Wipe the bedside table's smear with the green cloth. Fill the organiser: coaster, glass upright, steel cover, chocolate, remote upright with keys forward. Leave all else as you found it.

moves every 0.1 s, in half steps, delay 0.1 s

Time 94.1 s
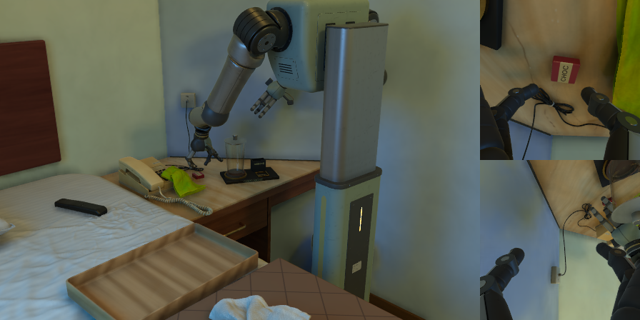C519 R519628789437575522474506404092t500444645i523602629m500554647r477601631e635587751 L450685757486596526416503446053t500536645i523399631m500465647r477398629e476600660

hold
hold
hold
R498498496
R496498495 L500498497
hold
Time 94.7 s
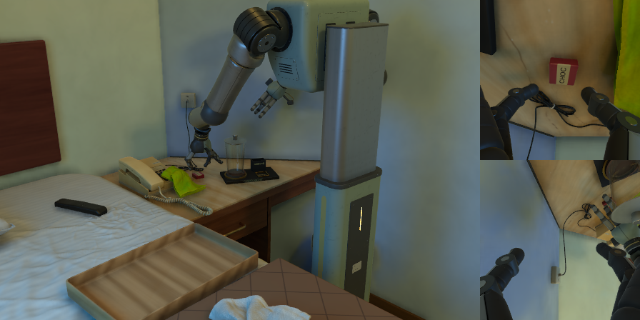C519 R519628789437575522474506404092t500444645i523602629m500554647r477601631e635588751 L450685757486596526415503447053t500536645i523399631m500465647r477398629e476600660

hold
hold
L500518497
L497536498
L497542498
L498534499
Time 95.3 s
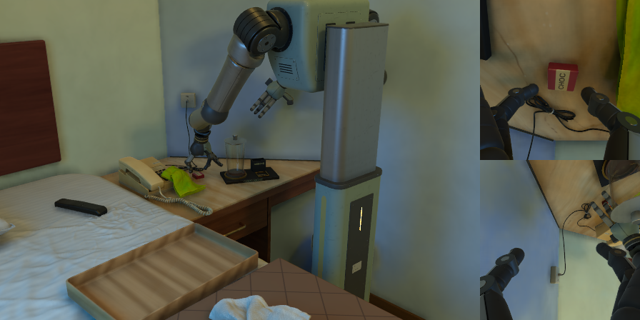C519 R519628789437575522474506404092t500444645i523602629m500554647r477601631e635588751 L450690757486596526415503447053t500536645i523399631m500465647r477398629e476598663

L500528497
L500516497
L501510496i500498498
hold
L501510496i500498498
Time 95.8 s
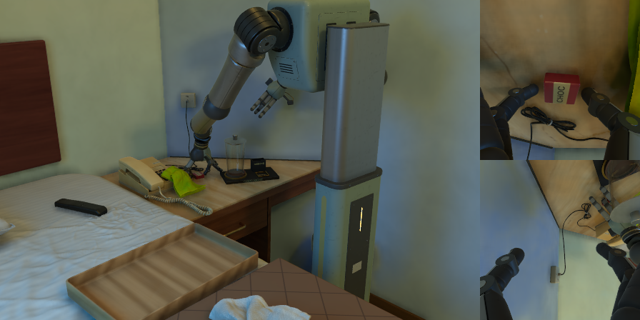C519 R519628788437575522474506404092t500444645i523602629m500554647r477601631e635588751 L450694757486595526415502447054t500537644i523399630m500465647r477398629e477596666

Lt500501501
Lt500499501m500502500
L501504496t500496501m500505500
L501500496i500499499
L501498496t500495500m500505500
Lt500495500m500505500
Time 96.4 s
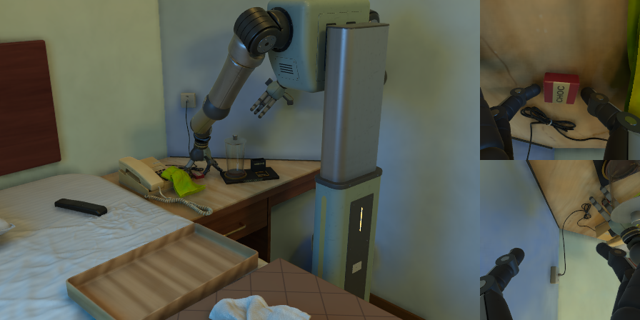C519 R519628789437575522474506404092t500444645i523602629m500554647r477601631e635588751 L450694757486596526415502447049t500535645i523399630m500469647r477398629e477597665

Lt500495500m500505500
Lt500495500m500506500
Lt500495500m500506500
Lt500494500m500506500
L502496497t500498499m500503499
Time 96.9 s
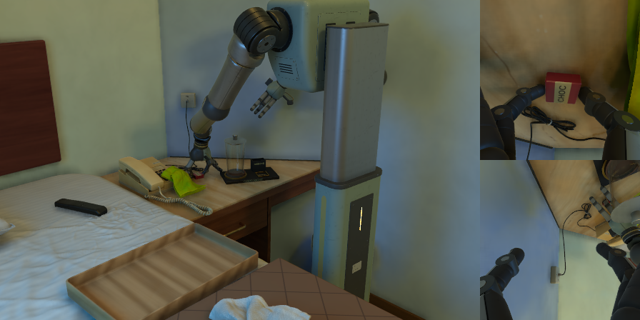C519 R519628789437575522474506404092t500444645i523602629m500554647r477601631e635588751 L450694757486596526415502447039t500532645i523399631m500475647r477398629e477597665

L502476497t500494498i500501500m500507497r500503503
L501452498i500504503m500508497r500505504
L500438497t500497499i500504503m500505498r500506505
L502436494m500505499r500506505
L506438485r500505504
